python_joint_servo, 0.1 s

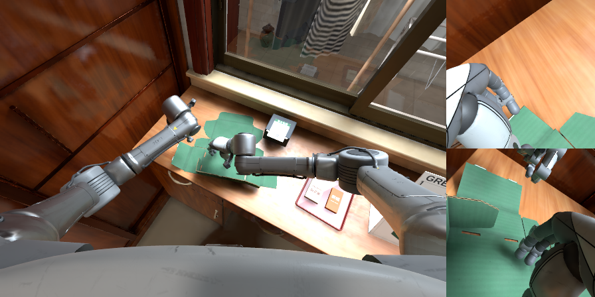R joints 43 25 -86 84 19 -36 46, 560 34 33, 0 0 -100, 66 76 0, 58, tips 13 14 134, 25 88 135, 6 88 135, -11 89 131. L joints 29 23 -43 84 22 -94 110, 617 192 80, -12 -36 -93, -38 -85 38, 27, tips 15 -21 122, 17 -80 124, 7 -47 81, -11 -44 72. Torso joints 931. Base. Head 2 58. Camera 126 3 815, 52 2 -85, 4 -100 0
right.servo_j([0.746, 0.428, -1.495, 1.461, 0.328, -0.622, 0.809])
right.gripper.move(0.058)
right.move_thumb(0.013, 0.014, 0.134)
right.move_index(0.025, 0.088, 0.135)
right.move_middle(0.006, 0.088, 0.135)
right.move_ring(-0.011, 0.089, 0.131)
left.servo_j([0.508, 0.399, -0.742, 1.472, 0.375, -1.640, 1.924])
left.gripper.move(0.027)
left.move_thumb(0.015, -0.021, 0.122)
left.move_index(0.017, -0.080, 0.124)
left.move_middle(0.007, -0.047, 0.081)
left.move_ring(-0.011, -0.044, 0.072)
torso.move(0.931)
base.move(0.000, 0.000, 0.000)
head.move(0.035, 1.014)

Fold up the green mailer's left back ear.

right.servo_j([0.677, 0.519, -1.452, 1.527, 0.273, -0.631, 0.835])
right.move_ring(-0.011, 0.089, 0.132)
left.servo_j([0.593, 0.305, -0.759, 1.270, 0.367, -1.605, 1.967])
left.gripper.move(0.026)
left.move_index(0.017, -0.079, 0.123)
left.move_middle(0.006, -0.047, 0.080)
left.move_ring(-0.011, -0.043, 0.071)
